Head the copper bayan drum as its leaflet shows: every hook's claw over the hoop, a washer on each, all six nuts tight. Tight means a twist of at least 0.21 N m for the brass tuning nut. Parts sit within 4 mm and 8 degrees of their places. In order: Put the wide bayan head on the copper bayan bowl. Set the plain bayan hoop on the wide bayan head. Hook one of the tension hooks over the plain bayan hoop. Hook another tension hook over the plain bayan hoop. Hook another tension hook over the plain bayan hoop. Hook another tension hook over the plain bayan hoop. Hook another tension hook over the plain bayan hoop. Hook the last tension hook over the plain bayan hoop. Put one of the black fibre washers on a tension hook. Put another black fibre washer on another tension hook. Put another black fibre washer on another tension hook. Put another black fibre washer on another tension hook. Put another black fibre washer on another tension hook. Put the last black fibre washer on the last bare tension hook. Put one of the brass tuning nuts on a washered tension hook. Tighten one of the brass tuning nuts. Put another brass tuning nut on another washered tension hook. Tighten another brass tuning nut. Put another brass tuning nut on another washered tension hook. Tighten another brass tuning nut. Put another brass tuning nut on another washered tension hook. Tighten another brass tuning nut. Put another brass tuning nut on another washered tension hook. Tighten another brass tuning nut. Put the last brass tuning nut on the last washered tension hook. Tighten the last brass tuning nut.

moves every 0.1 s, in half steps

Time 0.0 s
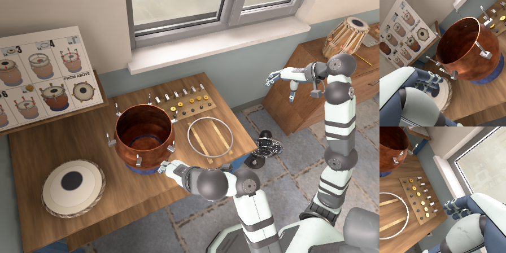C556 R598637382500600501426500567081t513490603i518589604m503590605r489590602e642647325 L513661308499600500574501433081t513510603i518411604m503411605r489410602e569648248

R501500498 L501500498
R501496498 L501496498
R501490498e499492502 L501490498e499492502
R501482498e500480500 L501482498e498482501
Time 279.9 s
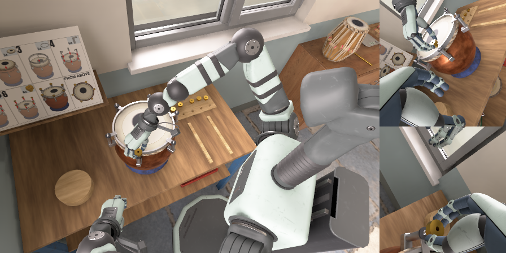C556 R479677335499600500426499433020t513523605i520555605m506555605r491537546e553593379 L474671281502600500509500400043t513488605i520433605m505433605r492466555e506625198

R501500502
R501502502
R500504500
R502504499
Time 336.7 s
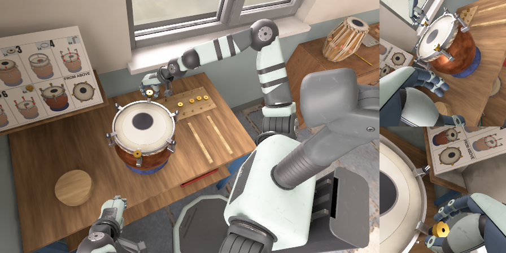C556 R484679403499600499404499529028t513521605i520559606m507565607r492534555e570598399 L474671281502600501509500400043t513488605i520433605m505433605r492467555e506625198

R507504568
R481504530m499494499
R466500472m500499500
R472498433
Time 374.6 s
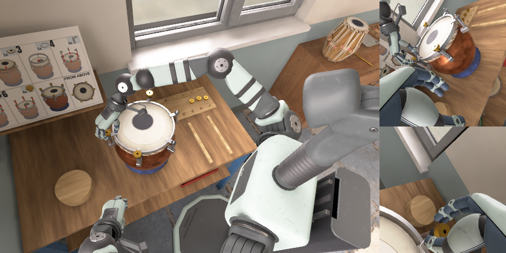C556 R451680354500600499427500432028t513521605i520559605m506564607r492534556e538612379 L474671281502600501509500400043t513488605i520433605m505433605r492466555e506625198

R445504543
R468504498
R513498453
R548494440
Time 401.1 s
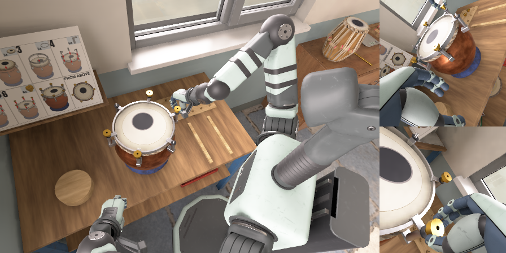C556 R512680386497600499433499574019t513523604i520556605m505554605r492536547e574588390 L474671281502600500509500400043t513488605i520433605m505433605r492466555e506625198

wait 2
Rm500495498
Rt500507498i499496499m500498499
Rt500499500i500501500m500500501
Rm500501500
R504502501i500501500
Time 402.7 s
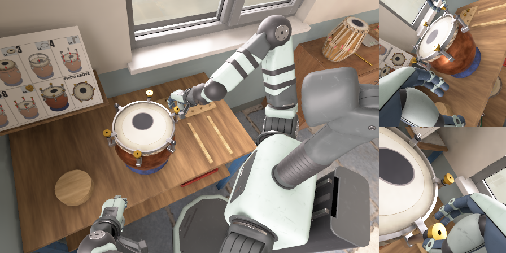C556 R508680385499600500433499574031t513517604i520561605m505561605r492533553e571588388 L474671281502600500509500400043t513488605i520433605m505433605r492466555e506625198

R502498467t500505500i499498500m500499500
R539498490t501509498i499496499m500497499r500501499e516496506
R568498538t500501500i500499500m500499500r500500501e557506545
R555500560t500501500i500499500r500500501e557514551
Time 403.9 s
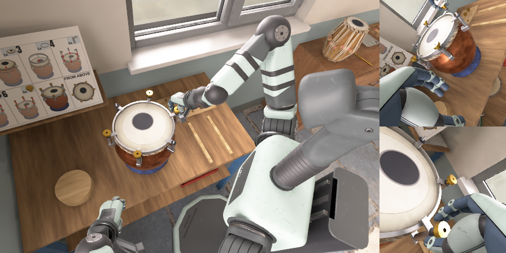C556 R512680383499600500433499574029t513520605i521559605m506564607r492534555e574587389 L473672280502600501509500400043t513488605i520433605m505433605r492466555e506625198

R519502551m499493498
R472500511
R441500466m500499500
R452500444e442496459
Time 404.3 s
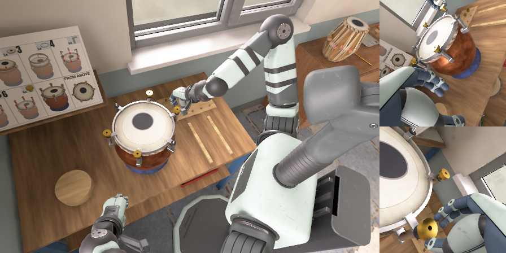C556 R510680388501600500433500574028t507517604i520558605m505557605r492534555e572589390 L475671282502600500509500400043t513488605i520433605m505433605r492466555e506625198

R486498446e469494469
R534498487t504505500e512494499
R570496540t501502500e560502540
R559500561e559514551
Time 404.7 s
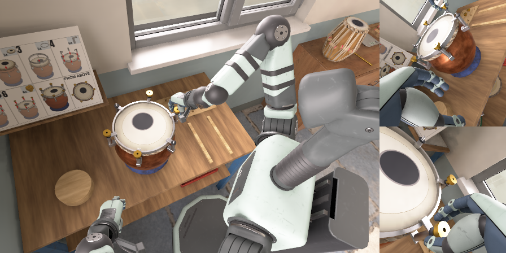C556 R512679384499600500433499574029t513521605i521561606m506564607r492534555e574588390 L473672281502600501509500400043t513488605i520433605m505433605r492466555e506625198

R517504549m499493498e521518532
R470500510e472508497
R440500466e437498465
R455500446e443494455
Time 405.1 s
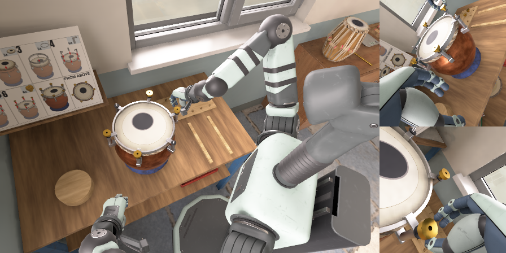C556 R510680388501600500433500574028t506517605i520558605m505557605r492534555e572589391 L475671282502600500509500400043t513488605i520433605m505433605r492466555e506625198

R488498445e470490464
R534498487t504505499e514492496
R568496540500500500500e560502538
R557500562e559514551
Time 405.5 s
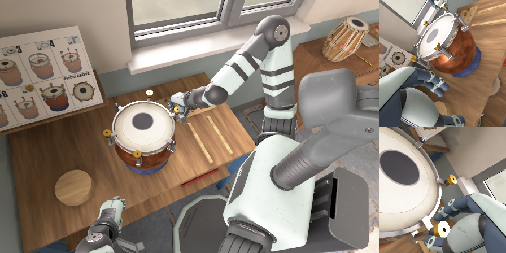C556 R512680384499600500433499574028t513521604i521560606m507564607r492534555e574588390 L473672281502600501509500400043t513488605i520433605m505433605r492466555e506625198

R519504549
R470500510
R440498466
R447500456
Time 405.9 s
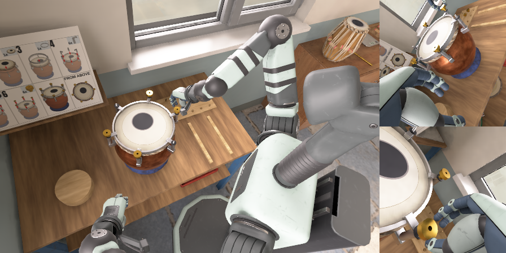C556 R510680388501600500433501574028t506517604i520558605m505557605r492534555e572589391 L475671282502600500509500400043t513488605i520433605m505433605r492466555e506625198

R470498473
Rt506508500
Rt501502500
hold
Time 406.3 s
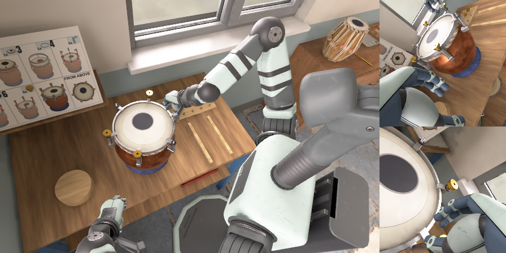C556 R506680384501600500433500574023t514522604i520558605m505557605r492534555e568589388 L474671281502600500509500400043t513488605i520433605m505433605r492466555e506625198

hold
R501498498
R501498498
hold
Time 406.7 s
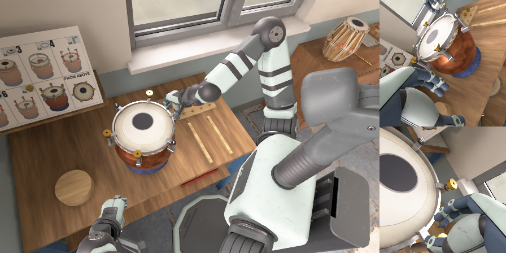C556 R506680384500600500433500574024t513521604i520558605m505557605r492534555e568589388 L474671281502600501509500400043t513488605i520433605m505433605r492466555e506625198

hold
R506500498
R514500484
R527498476
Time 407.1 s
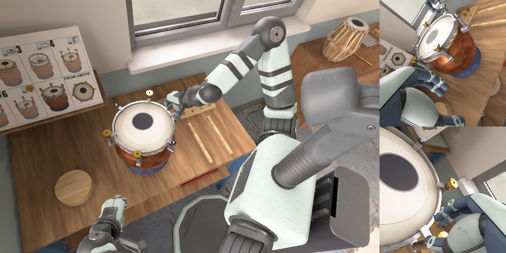C556 R507680382500600500433500574024t513521604i520558605m505557605r492534555e568588387 L474671281502600500509500400043t513488605i520433605m505433605r492466555e506625198

R552498509
R566498547
R541502555e546518550
R499502537i498493499m499495498
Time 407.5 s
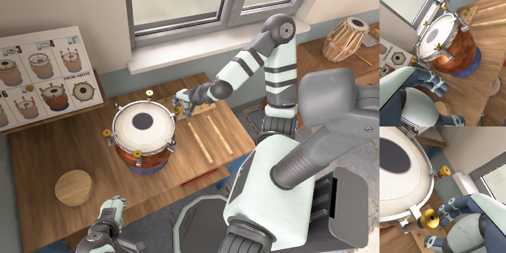C556 R516680388500600500433500574026t513521604i521560606m506558605r492534555e578589393 L474671281502600500509500400043t513488605i520433605m505433605r492466555e506625198

R457500495m500499500
R441500455i500499500
R467500445
R503498458t506506500
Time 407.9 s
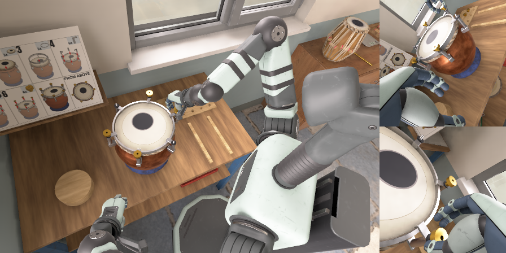C556 R508680383501600500433500574026t511519604i520557605m506557605r492534555e569589387 L474671281502600500509500400043t513488605i520433605m505433605r492466555e506625198

R550498508
R571498552
R547502560e546518550
R501502537i498494499m499495498e503518526
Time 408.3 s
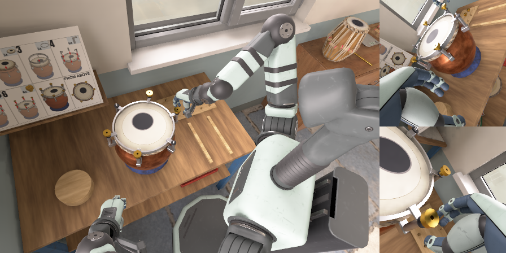C556 R516680388500600500433500574025t513521604i521560606m506558606r492534555e578589394 L474671281502600500509500400043t513488605i520433605m505433605r492466555e506625198

R455500493e457506486
R439502456e434496459
R467500445m500501500e452492459
R505496457m500501501
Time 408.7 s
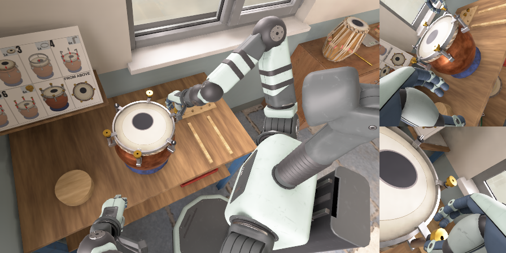C556 R507680382501600500433500574026t511519605i520557605m505557605r492534555e568589388 L474671281502600500509500400043t513488605i520433605m505433605r492466555e506625198

R550498508
R569498552t500501500
R545502561m499494498
R501502537m499494498
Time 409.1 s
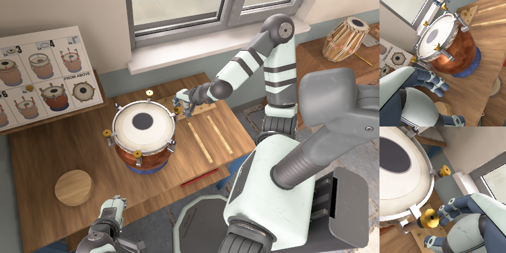C556 R516680388500600500433500574026t513521605i520560606m506559606r492534555e577590394 L474671281502600500509500400043t513488605i520433605m505433605r492466555e506625198

R457500493m500498500
R441500455
R467500445m500501500
R506498459t507506500
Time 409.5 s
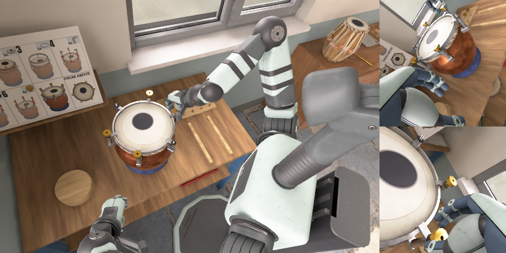C556 R507680382501600500433500574026t511519605i520558605m505557605r492534555e568589388 L474671281502600500509500400043t513488605i520433605m505433605r492466555e506625198

R550498508t502503500e532500521
R569498552
R545502561m499493499
R499502537m499494499
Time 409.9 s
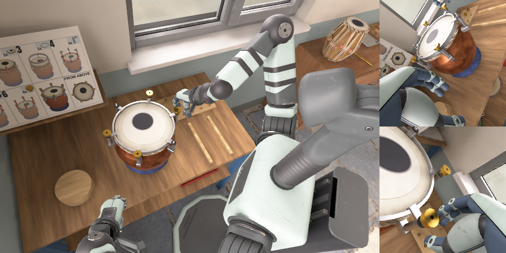C556 R516680388500600500433500574025t513521605i520560606m506559605r492534555e577590394 L474671282502600500509500400043t513488605i520433605m505433605r492466555e506625198

R456498491m500498500
R441500455
R467500445m500501500
R506498459t507506499
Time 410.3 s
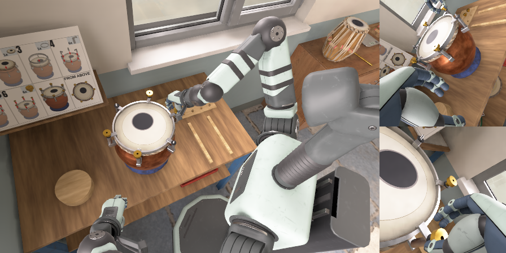C556 R507680382501600500433500574026t511519605i520558605m505557605r492534555e568589388 L474671281502600500509500400043t513488605i520433605m505433605r492466555e506625198

R550498510t502503499
R573498549e567510553
R562502548m499494498
Rt500499500m499494498
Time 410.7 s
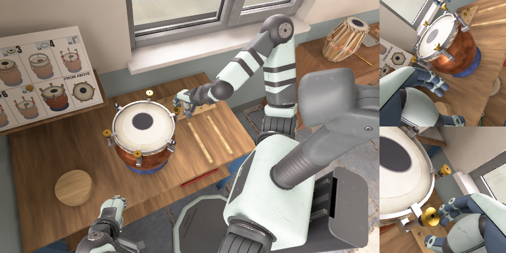C556 R517681387500600500433500574026t513522604i520561606m505559605r492534555e578590394 L474671282502600500509500400043t513488605i520433605m505433605r492466555e506625198

Rm500498500
hold
hold
Rm500501500
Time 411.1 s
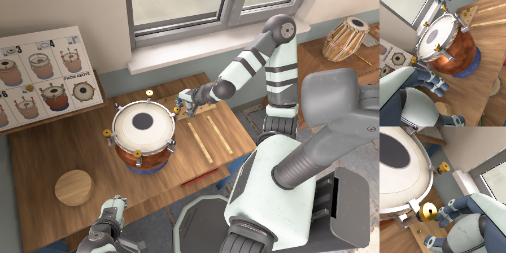C556 R518680387501600500433500574024t513521604i520558605m505557605r492534555e578590394 L474671281502600501509500400043t513488605i520433605m505433605r492466555e506625198

hold
R502500501
hold
hold
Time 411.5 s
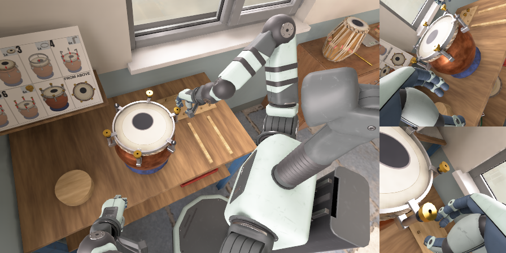C556 R518681387500600500433500574024t513521604i520558605m505558605r492534555e578590394 L474671281502600500509500400043t513488605i520433605m505433605r492466555e506625198

hold
hold
R489500513
R470500520
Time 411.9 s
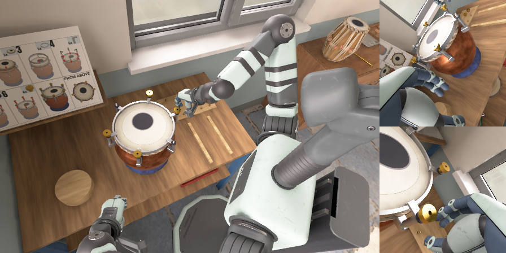C556 R516681388500600500433500574024t513521604i520558605m505558605r492534555e577591395 L474671281502600500509500400043t513488605i520433605m505433605r492466555e506625198

R450500492
R444500459
R469498444
R505496457t507509500
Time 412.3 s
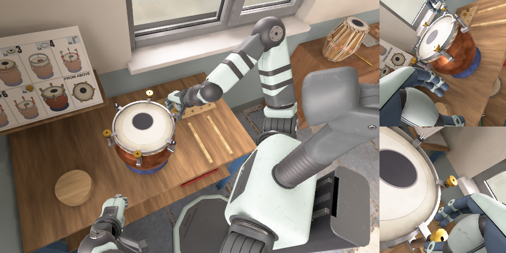C556 R507681383501600500433500574028t511517604i520558605m505558605r492534555e568590388 L474671281502600500509500400043t513488605i520433605m505433605r492467555e506625198

R549498506t502504500
R569498550e564510554
R545502561m499494499
R499504537
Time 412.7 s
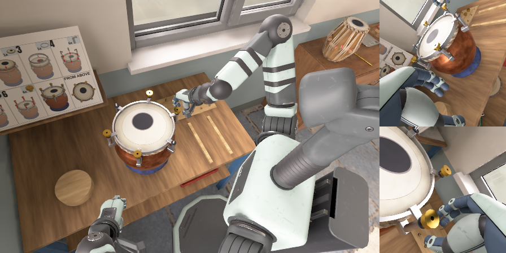C556 R516681388500600500433500574025t513521604i520560606m505559605r492534555e577591395 L474671281502600500509500400043t513488605i520433605m505433605r492466555e506625198

R457500493
R440498453
R466498443
R503498458m500501500
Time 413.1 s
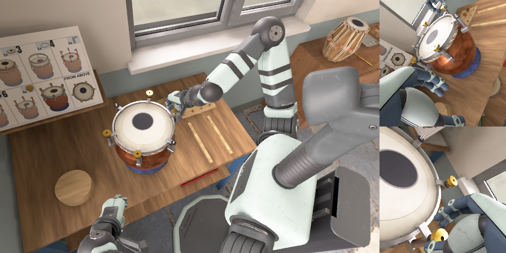C556 R507681382501600500433500574027t511518605i520558605m505557605r492534555e568590389 L474671281502600500509500400043t513488605i520433605m505433605r492467555e506625198

R550500510
R569498552
R545502561m499495499e548520550
R499502535m499495499e505520526
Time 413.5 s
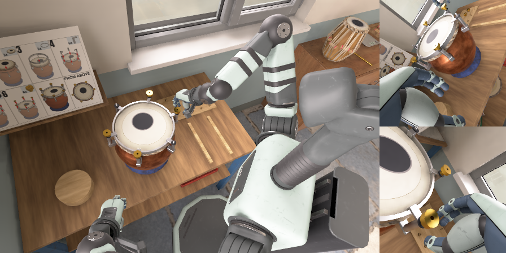C556 R516681388500600500433500574026t513521605i520559605m506559606r492534555e577591395 L474671281502600500509500400043t513488605i520433605m505433605r492466555e506625198

R454498491m500499500
R440500453
R467500445
R503498456
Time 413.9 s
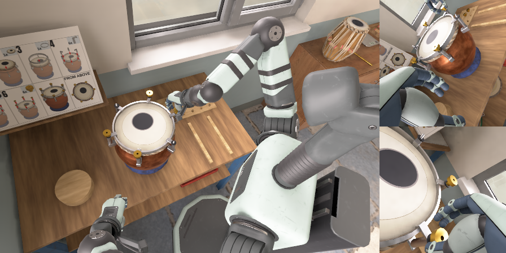C556 R507681383501600500433500574027t510518605i520558605m506558605r492534555e568590389 L474671281502600500509500400043t513488605i520433605m505433605r492466555e506625198

R549498506
R569498552
R546502565m498495498
R502502541m498493498
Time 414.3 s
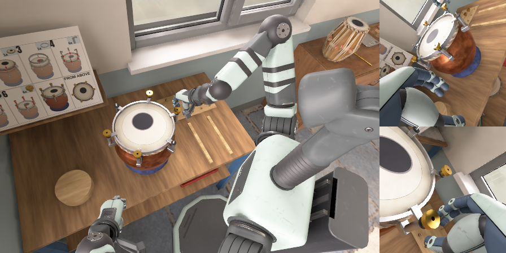C556 R515681388500600500433500574026t513521605i520560606m506559606r492534555e577591395 L474671281502600500509500400043t513488605i520433605m505433605r492467555e506625198

R457498493m499498500
R440500453e434498461
R466500443t501501500m500501500e451496463
R503496456t509505500i500502500m500503500
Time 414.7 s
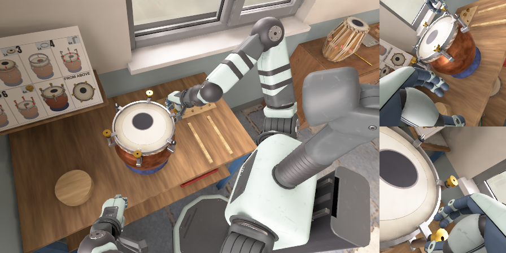C556 R507681383501600500433500574027t510518605i520558605m505557605r492534555e568591389 L474671281502600500509500400043t513488605i520433605m505433605r492466555e506625198

R550498508t503498500i500506500m500506500
R571498552t501496500
R546502558500490500500t500496500
R502500532500476500500m500499499
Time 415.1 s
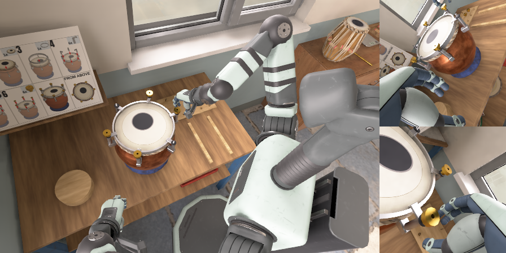C556 R516681388500600500430500572035t513517605i520564605m505564606r492534555e578592396 L474671281502600500509500400043t513488605i520433605m505433605r492466555e506625198

R478498502500468500500i500499500
R477498481500464500500
R484498479500464500500
R494498485500468500500
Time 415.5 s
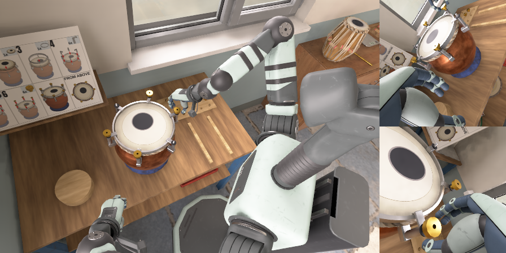C556 R511681386500600500414500552035t513516605i520563605m505563605r492534555e582596402 L474671281502600500509500400043t513488605i520433605m505433605r492466555e506625198

R502498493500480500500
hold
R502500499
hold
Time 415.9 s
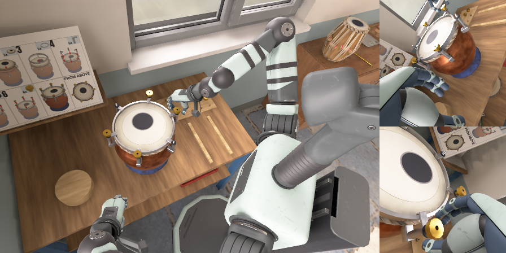C556 R511681386500600500410500544035t513516605i520563605m505563605r492534555e584597404 L474671281502600500509500400043t513488605i520433605m505433605r492466555e506625198

hold
hold
hold
R506498498
